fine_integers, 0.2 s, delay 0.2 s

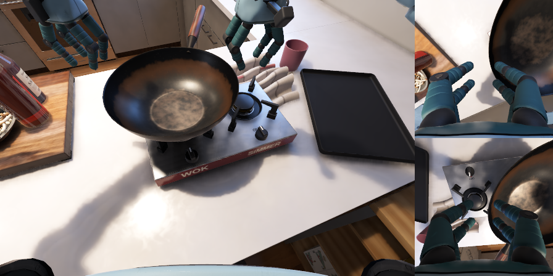R 507 -91 282, 0 1 -100, -25 97 1, 33, tips 19 -25 131, 19 24 131, -19 25 131, -19 -25 131. L 508 264 282, 0 -1 -100, -25 -97 1, 34, tips 19 25 131, 19 -25 131, -19 -25 131, -19 25 131. Base. Head 0 55. Camera 127 1 522, 57 0 -82, 0 -100 0
50680,-9060,28243,3957,-31158,-147,3325,1862,-2500,13094,1857,2446,13102,-1857,2477,13084,-1857,-2455,13109,50834,26353,28221,31054,-4007,-20,3412,1873,2538,13119,1857,-2494,13111,-1857,-2491,13087,-1857,2475,13101,0,0,0,12,9602

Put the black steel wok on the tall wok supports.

done
